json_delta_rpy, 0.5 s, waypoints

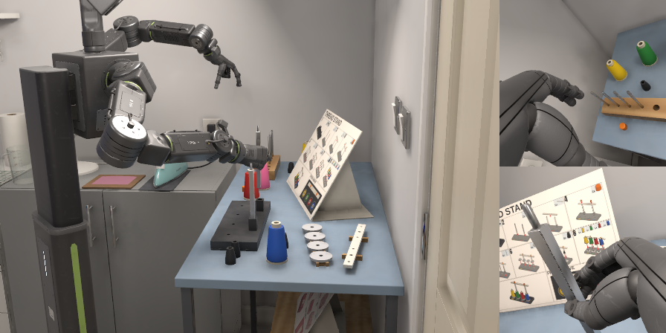R 378 -357 1045, 60 64 -48, 72 -69 -1, 7, tips 13 28 104, 20 47 105, 7 47 105, -8 34 48, -18 33 44. L 579 90 1206, 0 0 -100, -100 0 0, 81, tips 13 11 103, 20 -89 104, 5 -90 105, -8 -34 55, -18 -32 50. Base. Camera -595 -1659 1449, 57 78 -25, 81 -59 -3

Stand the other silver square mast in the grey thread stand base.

{"right": {"position": {"x": -6.2, "y": -6.6, "z": -11.6}, "rotation": {"roll": 0.0, "pitch": -0.1, "yaw": -0.2}, "grip": 0.00, "thumb": {"thumb_x": 2.4, "thumb_y": 20.1, "thumb_z": -8.1}, "index": {"index_x": -2.2, "index_y": -10.0, "index_z": -4.0}, "middle": {"middle_x": -2.0, "middle_y": -12.0, "middle_z": -6.0}, "ring": {"ring_x": -0.1, "ring_y": 0.1, "ring_z": -0.3}, "little": {"little_x": 0.2, "little_y": 0.5, "little_z": -0.5}}, "left": {"position": {"x": 0.5, "y": 0.0, "z": -0.2}, "thumb": {"thumb_x": -0.1, "thumb_y": -0.3, "thumb_z": 0.1}, "index": {"index_x": 0.1, "index_y": 0.0, "index_z": 0.0}, "middle": {"middle_x": -0.5, "middle_y": 0.0, "middle_z": 0.0}, "ring": {"ring_x": 0.0, "ring_y": -0.1, "ring_z": 0.0}, "little": {"little_x": 0.2, "little_y": 0.1, "little_z": 0.0}}, "base": {"forward": -0.1, "left": -0.1, "turn_left": 0.0}}
